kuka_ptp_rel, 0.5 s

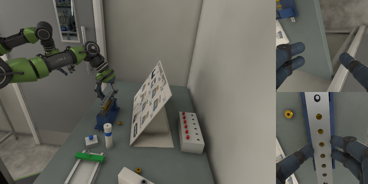R joints -25 12 84 -31 -75 -122, 554 -54 133, -3 3 -100, -86 50 4, 22, tips 0 -20 145, 12 19 146, -12 19 147. L joints -7 -22 129 -18 -108 -40, 386 199 200, 50 -19 -85, -56 67 -48, 50, tips 0 34 146, 12 -33 147, -12 -33 147. Torso joints 826. Base. Camera 440 -744 533, 34 81 -47, 93 -37 2

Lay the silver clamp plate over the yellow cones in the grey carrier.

R: PTP_REL {A1 -0.05, A2 0.08, A3 -1.88, A4 -0.30, A5 1.51, A6 1.03}
R: GRIP(6.7)
L: GRIP(50.4)
